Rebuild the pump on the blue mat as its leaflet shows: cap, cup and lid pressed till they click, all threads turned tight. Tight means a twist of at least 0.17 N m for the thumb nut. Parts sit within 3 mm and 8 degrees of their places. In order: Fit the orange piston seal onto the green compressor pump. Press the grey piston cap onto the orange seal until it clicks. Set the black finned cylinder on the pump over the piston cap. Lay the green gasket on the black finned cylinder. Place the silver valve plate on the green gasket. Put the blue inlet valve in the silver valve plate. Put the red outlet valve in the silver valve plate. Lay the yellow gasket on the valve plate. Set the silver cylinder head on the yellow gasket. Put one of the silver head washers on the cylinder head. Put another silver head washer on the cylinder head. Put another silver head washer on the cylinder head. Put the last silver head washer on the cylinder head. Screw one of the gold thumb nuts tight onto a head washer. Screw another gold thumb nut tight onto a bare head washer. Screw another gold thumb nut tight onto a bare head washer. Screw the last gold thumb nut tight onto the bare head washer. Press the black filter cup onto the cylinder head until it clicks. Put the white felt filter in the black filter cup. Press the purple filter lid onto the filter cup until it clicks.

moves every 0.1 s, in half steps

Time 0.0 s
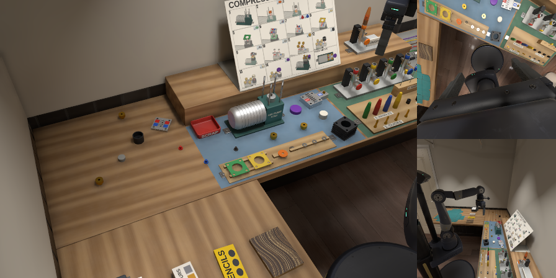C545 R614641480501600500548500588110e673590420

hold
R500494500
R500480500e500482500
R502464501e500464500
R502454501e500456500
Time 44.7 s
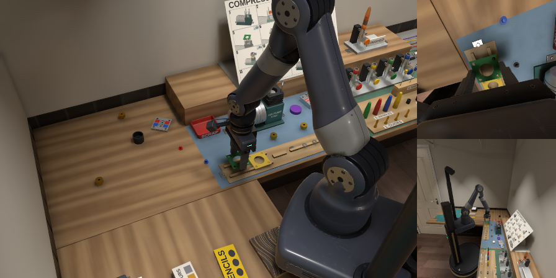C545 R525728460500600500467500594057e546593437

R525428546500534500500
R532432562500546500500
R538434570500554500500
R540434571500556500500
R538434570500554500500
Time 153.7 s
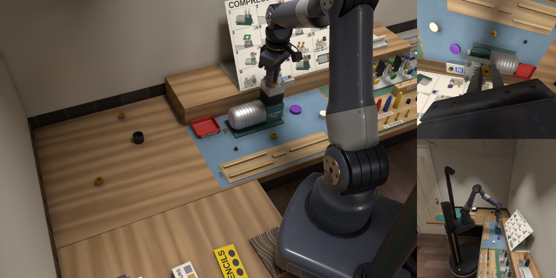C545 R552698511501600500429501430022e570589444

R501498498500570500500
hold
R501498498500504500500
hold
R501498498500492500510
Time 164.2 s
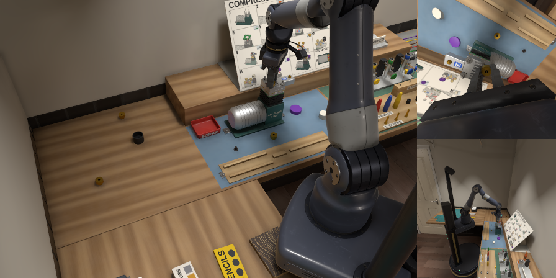C545 R552698510501600500456500410021e570589444

R501498498500610500500
R501498498500570500500
R501498498500526500500
hold
hold
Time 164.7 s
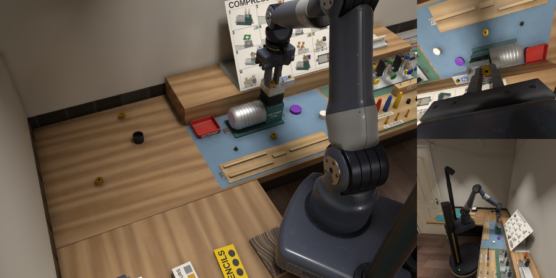C545 R552698510501600500410501456021e570589444

R501498498500500500510
R501498498500500500508
hold
hold
R500498500502490501500
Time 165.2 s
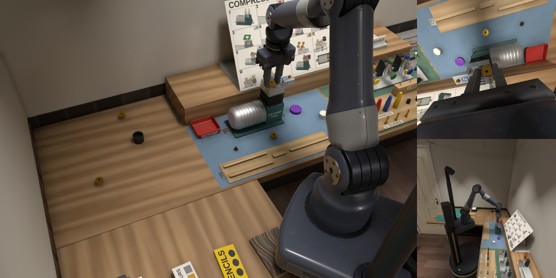C545 R553698510501600500410501456029e570589443

R500498500502450501500
R501498498500406500500
R501500498498384499500
R500500500500380500500
R498500499500380500500
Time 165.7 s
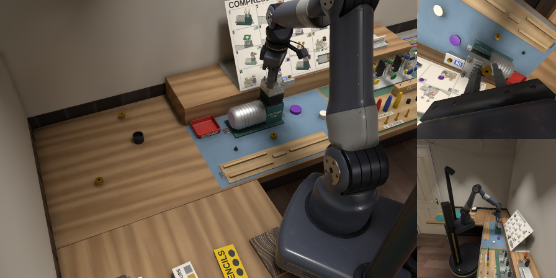C545 R553698510500600500460500408029e570589444

R500498497501380498500
R501498498500378500500
R500500500500380500500
R500500500500378500500
R501500498500380500500
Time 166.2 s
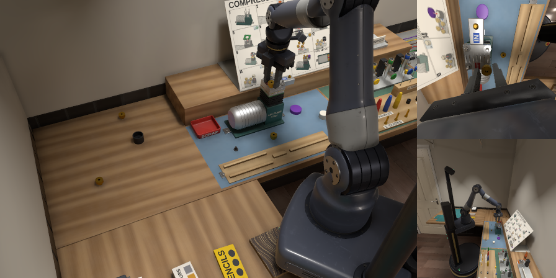C545 R552698510500600500574500432029e570589443

R501498498500380500500
R501498498500380500500
R500498500501378498500
R500500500501380498500
R500500497500380500500
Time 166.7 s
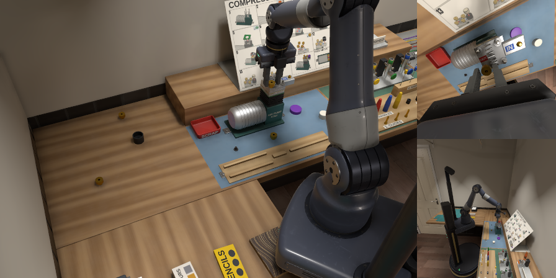C545 R552697511501600500596499527029e570589443

R501500498500380500500
R500498500500382500500
R500498500500380500500
R501500498500378500500
R501500498501380498500
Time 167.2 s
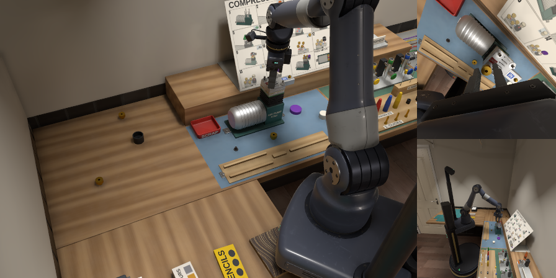C545 R552698510500600500507500600029e570589444

R501500498501380498500
R500498500500380500500
R500498500500378500500
R500500500500380500500
R500500497500380500500
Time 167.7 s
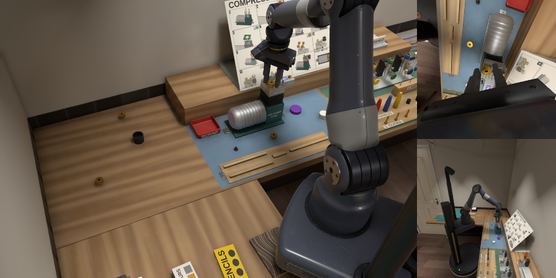C545 R552698511500600500413501549029e570589444

R501498498500388500471
R501498498502430501500
R500500500502474501500
hold
hold
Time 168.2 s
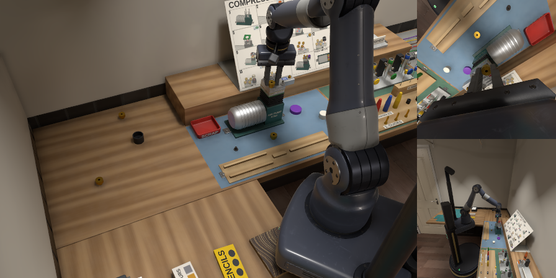C545 R552697510500600500400500497021e570589443

R501500498
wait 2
R501500498500550500500
R501500498500600500500
R501500498500618500500
R501500498500620500500
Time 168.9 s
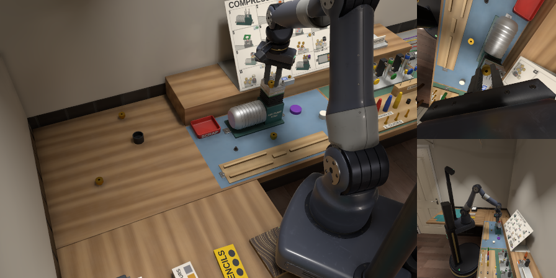C545 R552698510500600501415500553020e570589443

R501500498499620502500
R501500498499620502500
R501500498499622502500
R501500498500622500500
R501500498500620500500
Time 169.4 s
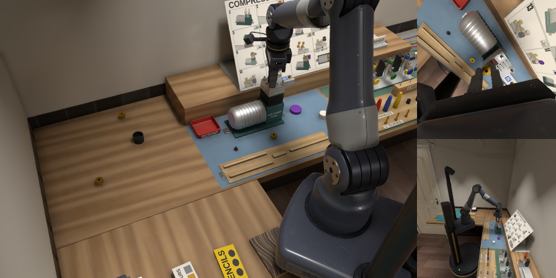C545 R552698510500600500512500599020e570589443

R501500498499618502500
R501500498499620502500
R501498498500620500500
R501498498500622500500
R501498498499620502500
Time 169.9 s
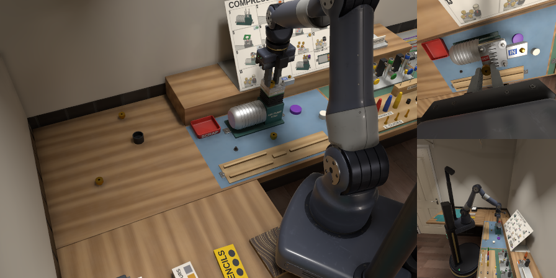C545 R552698510500600500590499543020e570589443

R501498498499620502500
R501498498499620502500
R501498498500620500500
R501498498500622500500
R501498498500622500500
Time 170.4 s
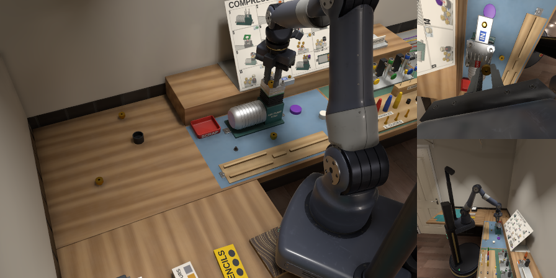C545 R552698510501600500571500430021e570589443

R501498498500622500500
R501498498500624500500
R501498498502624501500
R501500498502622501500
R501500498499620502500
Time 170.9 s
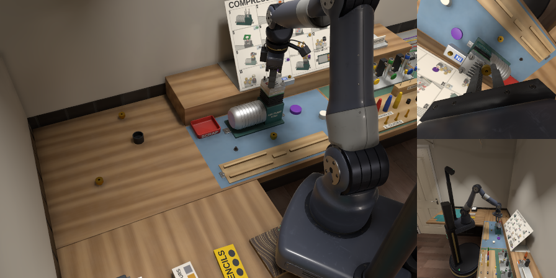C545 R553698510500600501468501405023e570589443

R500500500499624502500
R500500500500614500510
R500498500500570500509
R500498500500526500500
hold
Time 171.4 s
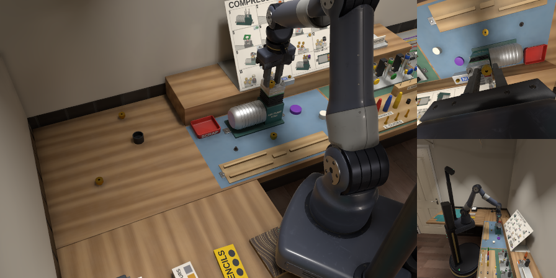C545 R552698510500600500411500455030e570589443

hold
R501500498
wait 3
R500480497
R500460497500496500500
R502450494500478500500
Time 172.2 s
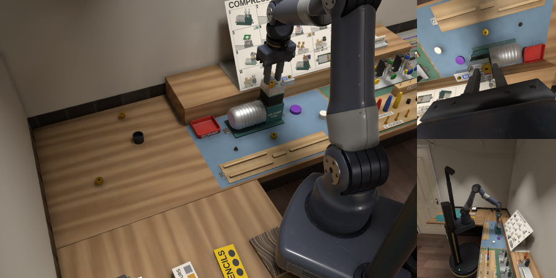C545 R552693510500600500411500454030e570588441

R503454490500454500507
R503466484500432500500
R504480480500420500500
R505490481500412500500
R505494481500408500500
